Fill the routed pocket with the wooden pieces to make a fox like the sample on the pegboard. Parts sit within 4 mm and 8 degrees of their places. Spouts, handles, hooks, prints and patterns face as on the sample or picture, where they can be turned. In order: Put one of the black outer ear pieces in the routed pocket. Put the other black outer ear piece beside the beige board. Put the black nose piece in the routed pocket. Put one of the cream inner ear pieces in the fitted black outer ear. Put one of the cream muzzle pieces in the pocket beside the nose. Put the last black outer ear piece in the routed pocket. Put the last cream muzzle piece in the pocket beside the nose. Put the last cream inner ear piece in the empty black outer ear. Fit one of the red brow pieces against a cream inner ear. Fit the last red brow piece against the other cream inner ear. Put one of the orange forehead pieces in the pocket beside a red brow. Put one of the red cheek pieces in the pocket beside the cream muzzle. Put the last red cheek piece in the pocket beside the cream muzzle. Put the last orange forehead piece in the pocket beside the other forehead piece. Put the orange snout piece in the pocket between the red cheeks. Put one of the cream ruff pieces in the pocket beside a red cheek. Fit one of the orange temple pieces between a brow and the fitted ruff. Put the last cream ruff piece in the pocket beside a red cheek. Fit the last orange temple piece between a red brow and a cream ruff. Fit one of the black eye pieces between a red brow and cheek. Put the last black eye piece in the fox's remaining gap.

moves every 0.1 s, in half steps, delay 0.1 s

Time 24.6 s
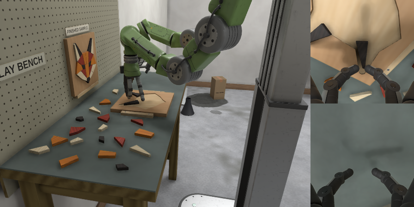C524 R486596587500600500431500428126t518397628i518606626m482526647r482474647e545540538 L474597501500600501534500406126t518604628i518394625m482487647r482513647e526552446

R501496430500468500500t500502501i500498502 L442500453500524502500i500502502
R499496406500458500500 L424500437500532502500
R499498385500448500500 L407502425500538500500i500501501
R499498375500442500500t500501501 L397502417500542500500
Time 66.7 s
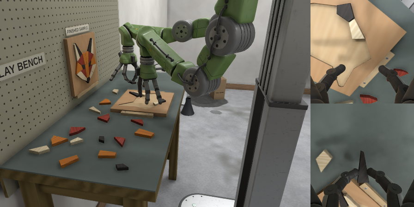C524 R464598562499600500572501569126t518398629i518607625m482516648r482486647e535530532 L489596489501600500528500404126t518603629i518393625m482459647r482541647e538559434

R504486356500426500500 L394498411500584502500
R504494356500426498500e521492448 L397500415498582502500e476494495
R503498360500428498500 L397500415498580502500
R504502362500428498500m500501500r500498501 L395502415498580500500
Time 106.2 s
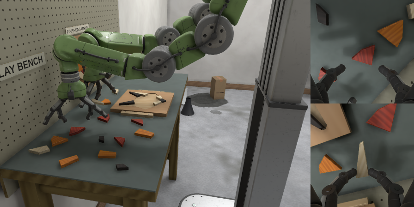C524 R438597488500600500460499408126t518398629i518605626m482518647r482482647e515535502 L429598441500600500403500474126t518599631i518397628m482459647r482541647e505542426

R543494509500388498500
R541496509500388498500
R541496509500390500500
R541498509502390500500
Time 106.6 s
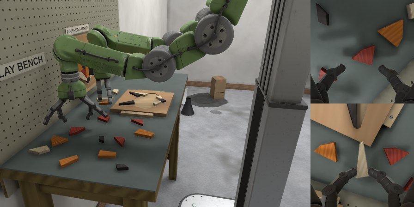C524 R446595490500600500535500406126t518398629i518606626m482518647r482482647e522540503 L429598441500600500403500474126t518599631i518397628m482459647r482541647e505542426

R541498509502392500500
R543500509500392500500
R543500509500392500500
R541500509502390500500
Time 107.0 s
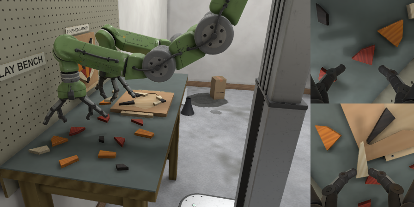C524 R454595491499600500591500458126t518398629i518606626m482518647r482482647e530543505 L429598441500600500403500474126t518599631i518397628m482459647r482541647e505542426

R539500510502390500500
R541502509500390498500
R541502509500392498500
R543502507500392500500
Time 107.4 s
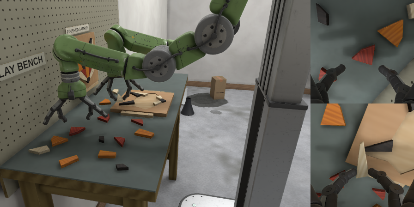C524 R462596493500600500594500533126t518398629i518606626m482518647r482482647e538544506 L429598441500600500403500474126t518599631i518397628m482459647r482541647e505542426

R543504507500390500500
R541504509500392500500
R537504508502402500500
R532504507502416500500
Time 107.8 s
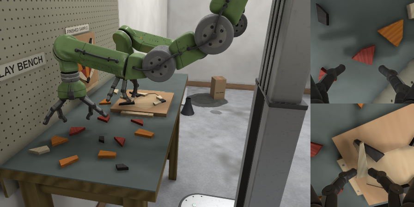C524 R470596495500600500544500590126t518398629i518606626m482518647r482482647e546544508 L429598441500600500403500474126t518599631i518397628m482459647r482541647e505542426

R524502505500438500500
R515502505500458500500
R509500502500478500500
hold
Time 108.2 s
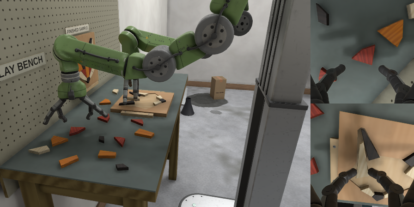C524 R475597496499600500499500600126t518398629i518606626m482518647r482482647e551543508 L429598441500600500403500474126t518599631i518397628m482459647r482541647e505542426

hold
hold
R502508500500502498500 Lt500498502i500499500
R504518499 L502502500
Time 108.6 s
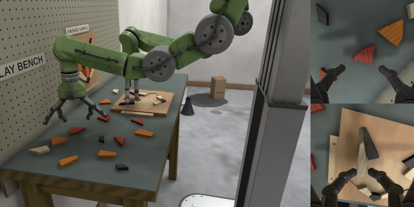C524 R476597496500600500495500600126t518398629i518606626m482518647r482482647e552543508 L429598441500600500403500474126t518599631i518397628m482459647r482541647e505542426

R504524499 L502514500i500499499
R502522500 L500530500t500501500i500498498
R500518500 L502538502t500501499
R502514500 L502538502t500502499
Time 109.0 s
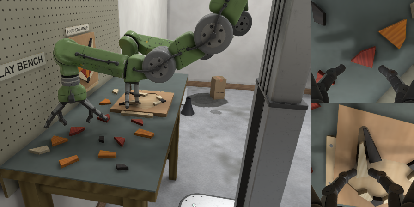C524 R476602496501600500496500600126t518398629i518606626m482518647r482482647e551545508 L429602441500600500403500474126t518598633i518396628m482459647r482541647e505543426

R502508500 L502528502t500503498i500498498
L502516500t500502498
L502508500t500503497
hold
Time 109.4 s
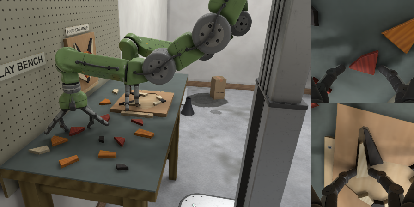C524 R476604495501600500496500600126t518398629i518606626m482518647r482482647e551545508 L429608441500600500403500474126t518601631i518394626m482459647r482541647e505544426

L502498500t500501499
hold
Rm500504500r500496500
Rm500505501r500495501
Rm500505501r500495501
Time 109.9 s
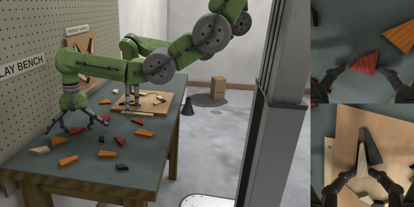C524 R476604495501600500496500600126t518398629i518606626m482519647r482480647e551545508 L429608441500600500403500474126t518602629i518394626m482459647r482541647e505544426

Rm500505500r500495500
Rm500504500
Rm500504500
Rm500505500r500496500
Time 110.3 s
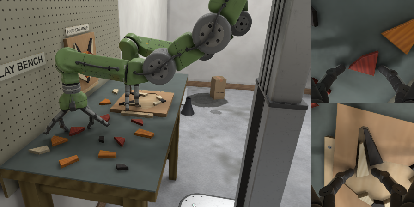C524 R476604495501600500496500600126t518398629i518606626m482525648r482475648e551545508 L429608441500600500403500474126t518602629i518394626m482459647r482541647e505544426

Rt500499500r500496500
Rm500504499r500496499
Rt500498498m500504499r500496499
Rt500498498m500505500r500495500
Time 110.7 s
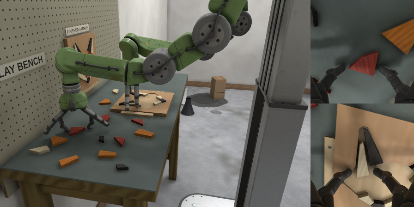C524 R476604495501600500496500600126t518397629i518606626m482529647r482471647e551545508 L429608441500600500403500474126t518602629i518394626m482459647r482541647e505544426

Rt500499499m500506500r500494500
Rm500506500r500494500
Rm500505500r500495500 Lm500507500r500493500
Rm500505500r500495500
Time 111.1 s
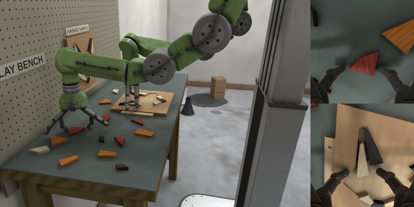C524 R476604495501600500496500600126t518396628i518606626m482536647r482465647e551545508 L429608441500600500403500474126t518602629i518394626m482459647r482541647e505544426

Rm500505499r500495499
Rt500501500 Lm500505500r500495500
hold
Rt500501501m500501500 Lm500504500r500496500
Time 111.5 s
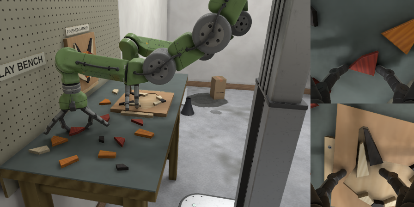C524 R476604495501600500496500600126t518397628i518606626m482540646r482460646e551545508 L429608441500600500403500474126t518602629i518394626m482466647r482534647e505544426

Rt500502501r500499500 Lm500506499r500494499
Lm500507499r500493499
Rt500501500
Rt500502501 Lm500507499r500493499
Rt500503502
hold
Rt500503502
R502498502t500503502 L502496500
R502490502t500503502 L502486500
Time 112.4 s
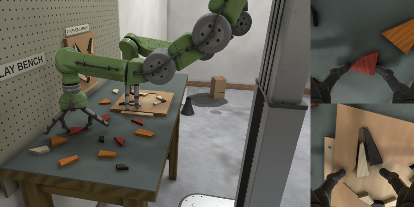C524 R476604495501600500496500600126t518402631i518606626m482541646r482459646e551545508 L429608441500600500403500474126t518602629i518394626m482467647r482533647e505544426

R502482502t500503502 L504474501
R506472507t500503502 L508460506500498500500
R511468520500504500500t500502502 L517452519500494500500
R522468554500510500500t500502502 L542454548500484500500
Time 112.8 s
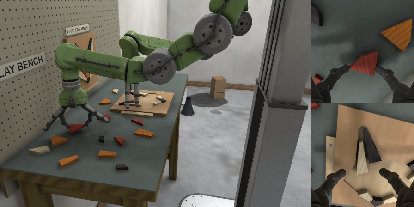C524 R476601496500600500496500600126t518406634i518606626m482541646r482459646e552544509 L430604441500600500404500473126t518602629i518394626m482467647r482533647e506544426

R535474591500514500500 L567464581500472498500
R545482617500518500500t500499500 L587476605500464498500
R550488630500520500500 L596484616500462500500
R548494631502520500500 L598494615500462500500
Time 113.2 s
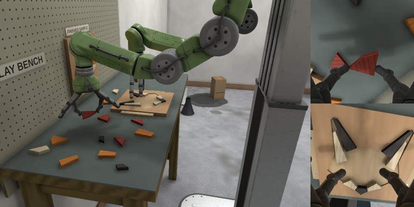C524 R482595512500600499505501600126t518407636i518606626m482541646r482459646e558543512 L441596455500600500410500457126t518602629i518394626m482467647r482533647e513546430

R547498625502520500500t500498498 L593498612502462498500
R546500621502520500500 L590500609502462498500
R544502621502520500500 L590502607502462498500
R544502623502518500500t500500501 L592502607502464498500
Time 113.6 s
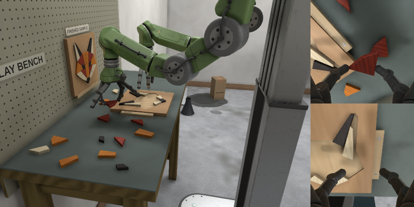C524 R491594538500600499519501598126t518405634i518606626m482541646r482459646e564543516 L460595479499600500424499435126t518602629i518394626m482467647r482533647e523549437

R546502621502518500500t500501501 L590502607502464500500
R543502611502518500500 L592504608502464500500
R536504596504516499500t500498498 L590504607502464500500
R526504570504510499500t500499499 L581504597502466500500
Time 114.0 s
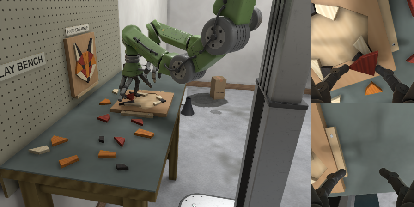C524 R500595562499600499532501595126t518405634i518606626m482541646r482459646e564542520 L478596501499600499444499417126t518602629i518394626m482467647r482533647e529550445

R518502543502506500500 L569504581502472500500
R509500521502504500500 L552504558502480498500
R503498505t500501501 L535502537502486498500
L517500519
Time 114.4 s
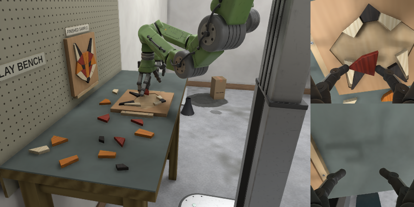C524 R504596573500600499537501593126t518404633i518606626m482541646r482459646e562542523 L493597518500600499462499408126t518602629i518394626m482467647r482533647e532549453

L505500505502498500500
Rt500499499 L502498498
Rt500499499
hold
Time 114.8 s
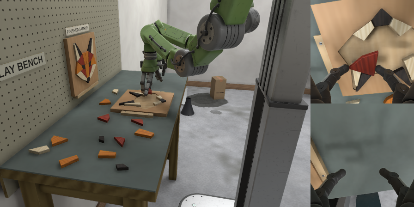C524 R504596573500600500537500593126t518405634i518606626m482541646r482459646e562542523 L495598521500600500465500406126t518602629i518394626m482467647r482533647e532549455

Rt500500501
R501498496t500501501
Rt500500501
Rt500498498
hold
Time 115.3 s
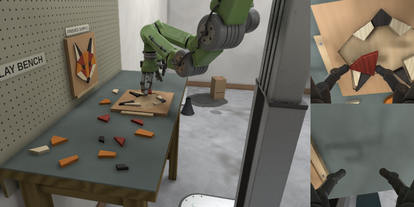C524 R504596573500600500538500593126t518404634i518606626m482541646r482459646e563542523 L495597521500600500465500406126t518602629i518394626m482467647r482533647e532549455

Rt500497497
Rt500499499
Rt500501501 L500504498
L499514496500498500500
L501520496
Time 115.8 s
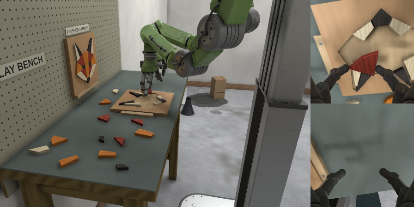C524 R504596573500600500537500593126t518402632i518606626m482541646r482459646e562542523 L495598521500600500465500406126t518602629i518394626m482467647r482533647e532549455

L502522498
L502518498
Rt500499499 L500514498
L498510498
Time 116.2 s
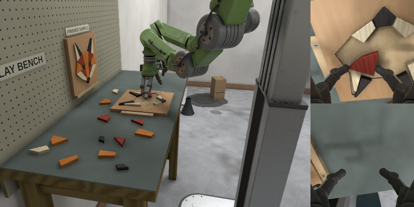C524 R504596573500600500537500593126t518403633i518606626m482541646r482459646e562542523 L495602521500600500466500406126t518602629i518394626m482467647r482533647e532550454

L492506502
Rt500500501 L487502505
Rt500501501 L483500506
Rt500500501 L483498506
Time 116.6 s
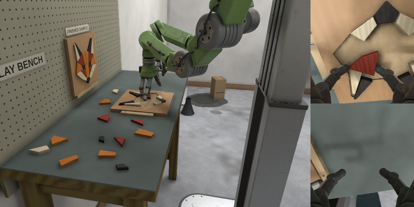C524 R504596573500600500537500593126t518402632i518606626m482541646r482459646e562542523 L493604521500600500466500406126t518602629i518394626m482467647r482533647e531549455

Rt500497498 L485498505
L487498505t500499501m500503500r500497500
Rt500496496 L491500504
Rt500497497
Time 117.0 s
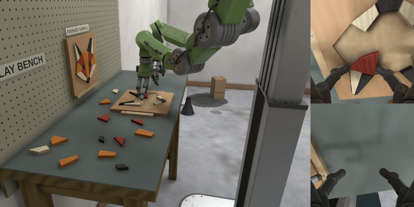C524 R504596573500600500537500593126t518400631i518606626m482541646r482459646e562542523 L489604523500600500466500406126t518602629i518394626m482468647r482534647e529548457

Rt500498498 L498500500r500496499
Rt500501500
Rt500501500 L500500498t500501499
hold
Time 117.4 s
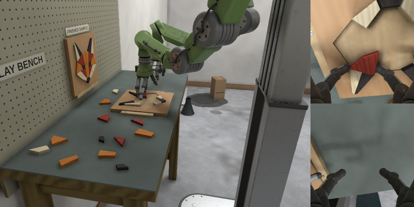C524 R504596573500600500537500593126t518398629i518606626m482541646r482459646e562542523 L489604524500600500466500406126t518601630i518394626m482468647r482534647e528547458

Rt500502501
Rt500503502
Rt500503502 Lm500493501r500507501
Rt500503502 Lt500499501
Rt500503502 Lr500507501
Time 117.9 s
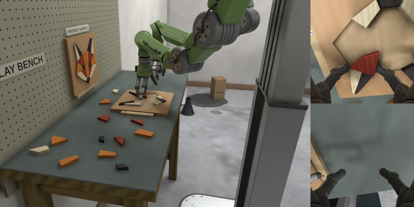C524 R504596573500600500537500593126t518402631i518606626m482541646r482459646e562542523 L488604524500600500466500406126t518602629i518394626m482467647r482537648e528547458

Rt500503502 Lm500493501r500503500
Rt500503502 Lm500493500r500500499
R502498498t500503502 Lt500501499r500499499
Rt500502502 Lm500494500r500498499
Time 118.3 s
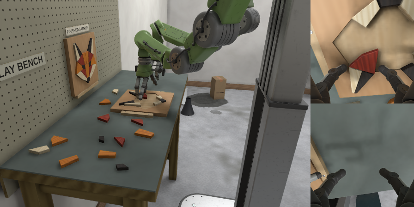C524 R504596573500600500537500593126t518405633i518606626m482541646r482459646e562542523 L488604524500600500466500406126t518601630i518394626m482462647r482541648e528547458

Rt500502502 Lm500494500
hold
Rt500499500
Lm500495499
Lm500496499
Rt500498498 Lm500499500
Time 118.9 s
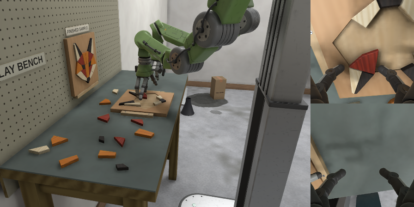C524 R504596573500600500537500593126t518406635i518606626m482541646r482459646e562542523 L488604524500600500466500406126t518602629i518394626m482457647r482539647e528547458

Rt500495496i500498502 L502494498t500498501i500502502m500502500
L502488498m500505501
Rt500498498 L499478494r500501500
Rt500499499 L497470486500502500500t500499501i500502501m500502500
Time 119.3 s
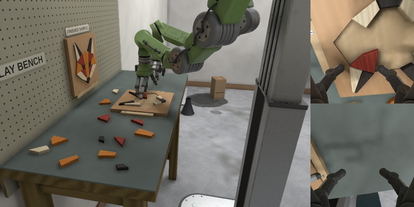C524 R504596573500600500538500593126t518402631i518604628m482541646r482459646e563542523 L488603524500600500466500406126t518600630i518395627m482459647r482539647e528547458

R497498488500498500500 L487468462500506502500t500499501i500501501
R488498474500494500500 L473474424500510502500m500499500r500501500
R476500450500486500500 L459482390500514500500m500499500r500501500
R463500424500480500500e500504492 L450486370500518498500t500500499e504512427
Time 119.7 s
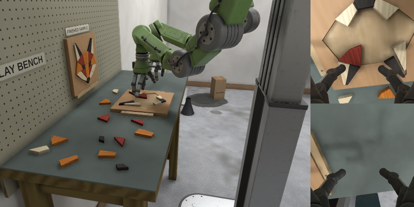C524 R502596570500600500535500594126t518401631i518604628m482541646r482459646e563542523 L484597513499600500461500408126t518599631i518396628m482460647r482540647e529549453

R452500404500476500500 L449492364498520498500t500501499
R445500391500472500500 L452496367498520500500t500500499
R441504384500468500500e486494483 L453500371498518500500t500499500e505510466
R439500383498468502500 L451498374498518500500
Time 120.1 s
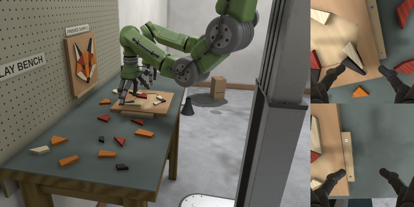C524 R492596550501600501517499599126t518401631i518604628m482541646r482459646e562543519 L474596487500600501449501414126t518599630i518396628m482459647r482540647e530551438

R439500383498468502500 L453500373498518500500
R439500383498468500500 L453500373498518500500
R441502382498468500500 L453500371498518500500
R439500383498470500500 L451502372498518500500
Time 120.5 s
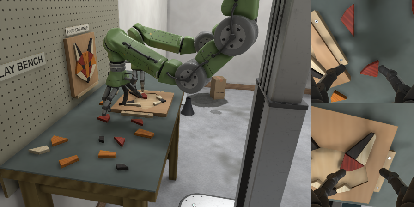C524 R479597526501600501494499600126t518401631i518604628m482541646r482459646e556542516 L464595461500600501438501421126t518598631i518396628m482459647r482540647e531553428

R439500383498470502500 L451502374498518500500
R439500383498468502500 L453502373498518500500
R439502383498468500500 L453502373498518502500
R439500383498468500500 L453504373498518502500
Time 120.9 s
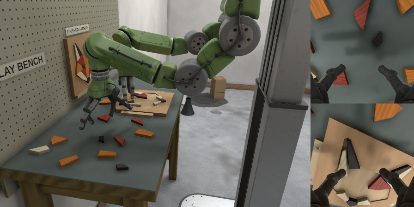C524 R466598502501600501472499596126t518401631i518604628m482541646r482459646e544540510 L454596436501600501429501430126t518598631i518396628m482459647r482540647e528552422

R439498383498468502500 L451504374498518500500
R439500383498468502500e458486470 L453506373498518500500e458476466
R442500390497470503500e427468447 L455506381498516502500
R447498401498474500500 L462504394498514502500
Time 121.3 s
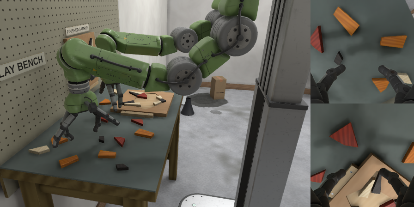C524 R454598478500600501451499587126t518401631i518604628m482541646r482459646e530536500 L444597410501600501420501440126t518598631i518396628m482459647r482540647e521549415

R458496423498478500500 L469502417498512500500
R472498447498484502500 L479502441496508501500
R486498472 L489500468498506502500
R494496491 L499496488498502502500
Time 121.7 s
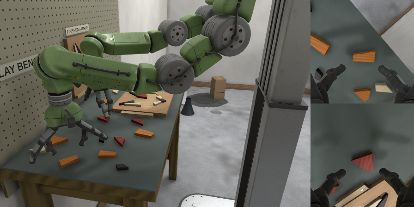C524 R446598463500600501440499580126t518401631i518604628m482541646r482459646e518528491 L438599394501600500416501446126t518598631i518396628m482459647r482540647e514545409

R500496500498498500500
R503498503
L500498502
hold
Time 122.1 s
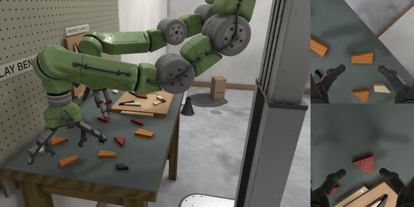C524 R445598463500600500439500579126t518401631i518604628m482541646r482459646e517526490 L438598393500600500416500446126t518598631i518396628m482459647r482540647e513545408

hold
hold
R503498505 L503498503
L505498505
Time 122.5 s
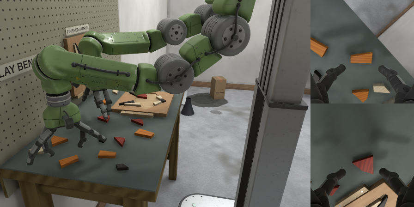C524 R445598462500600500439500579126t518401631i518604628m482541646r482459646e517526490 L438598393500600500416500446126t518598631i518396628m482459647r482540647e513545408

hold
hold
hold
R504514501t500503503i500502498
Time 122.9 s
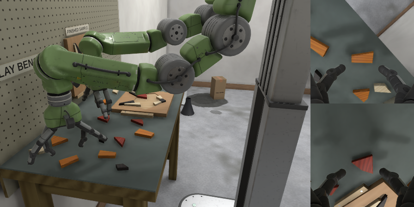C524 R445598463500600500439500579126t518401631i518604628m482541646r482459646e517527490 L438598393500600500416500446126t518598631i518396628m482459647r482540647e514545408

R504530501
R504540501
R502538502t500499500
R502528502
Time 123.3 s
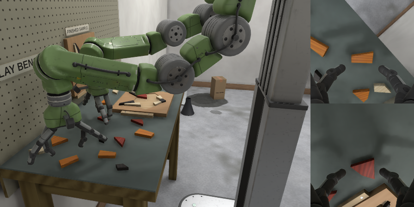C524 R445605463501600500439500579126t518404634i518605627m482541646r482459646e516528490 L438599393500600500416500446126t518598631i518396628m482459647r482540647e514545408

R502516502t500498498
R502506502t500497497 L502496502
Rt500497497
Rt500499499
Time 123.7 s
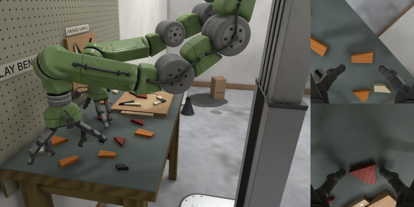C524 R445608463500600500439500579126t518401631i518605626m482541646r482459646e516528490 L438598393500600500416500446126t518598631i518396628m482459647r482540647e514545408

Rt500501501
Rm500494500r500505500
hold
Rr500505500
Rm500495500r500505500
Rm500495500r500505500 L502498502
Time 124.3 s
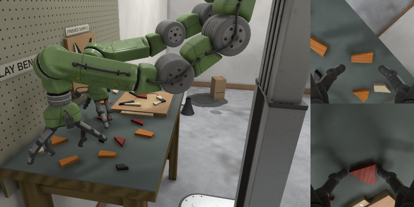C524 R445608463500600500439500579126t518401632i518605626m482536646r482464646e516528490 L438598393500600500416500446126t518598631i518396628m482459647r482540647e513545408

hold
Rm500496500r500504500
Rm500495500
Rr500504501
Rm500495500
Rm500494500r500505500
Rm500493499r500507499
hold
R502498502
R502488502
